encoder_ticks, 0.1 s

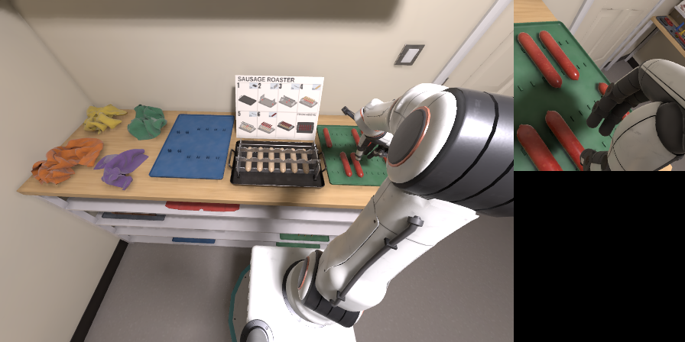R joints 21 8 117 -58 40 69, 562 -278 953, 2 -2 -100, 44 -90 3, 30, tips 21 41 176, 33 92 178, 9 92 178, -14 57 94, -30 55 85. Torso joints 477. Base. Head 3 53. Camera 15 159 1535, 60 3 -80, 5 -100 0
2289,2140,3376,1383,2500,2828,30,21,41,176,33,92,178,9,92,178,-14,57,94,-30,55,85,477,0,0,2048,2082,2652

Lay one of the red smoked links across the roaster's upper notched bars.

2321,2206,3310,1330,2551,2892,30,21,40,177,34,93,178,9,92,178,-14,57,94,-30,56,84,477,0,0,2048,2082,2652
